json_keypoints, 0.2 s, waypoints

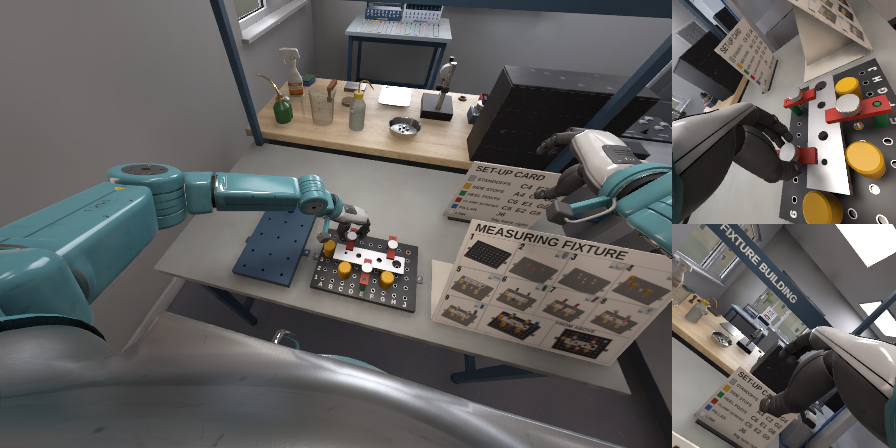R 502 -269 384, 56 0 -83, 83 0 56, 65, tips 15 6 125, 24 87 125, 7 87 126. L 470 64 97, 0 0 -100, -57 82 0, 33, tips 16 -23 125, 24 -71 126, 6 -71 126. Base. Head 14 53. Camera 97 18 659, 58 15 -80, 25 -97 0
{"right": {"points": [434.3, -268.5, 483.3, 466.3, -268.7, 360.0, 537.0, -268.7, 407.9], "thumb": [15.0, 6.3, 124.6], "index": [24.2, 86.5, 125.5], "middle": [6.6, 86.9, 125.6]}, "left": {"points": [469.9, 63.4, 216.9, 454.7, 85.8, 97.0, 484.7, 42.1, 96.8], "thumb": [15.6, -22.8, 124.8], "index": [24.4, -70.7, 125.7], "middle": [6.5, -70.8, 125.6]}, "base": [0.0, 0.0, 0.000], "head": [0.250, 0.933]}

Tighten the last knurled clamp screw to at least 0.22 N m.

{"right": {"points": [434.1, -268.6, 483.7, 465.9, -268.9, 360.3, 537.0, -268.9, 408.6], "thumb": [15.1, 6.4, 124.6], "index": [24.2, 86.3, 125.5], "middle": [6.6, 87.1, 125.6]}, "left": {"points": [470.7, 63.6, 216.6, 448.6, 80.1, 96.8, 491.6, 48.0, 96.5], "thumb": [14.6, -22.8, 124.8], "index": [24.4, -69.9, 125.7], "middle": [6.5, -70.9, 125.5]}, "base": [0.0, 0.1, 0.000]}
